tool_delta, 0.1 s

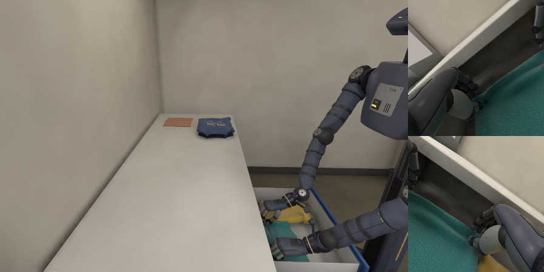R 289 787 844, -41 90 -14, -91 -42 -6, 11, tips 16 35 123, 21 61 126, 4 63 125, -14 64 122, -29 66 110. L 283 787 658, -42 91 7, 90 42 -10, 12, tips 16 -34 123, 21 -60 126, 2 -61 125, -13 -63 123, -29 -66 110. Base. Camera 1487, 0 38 93, 100 0 0

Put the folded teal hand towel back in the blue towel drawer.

R500499500502500500524t499486501i499512500m500507501r502506500l501506499 L500501500498501500523t498512501i500488499m502489500r501493499l502495499 B500500500
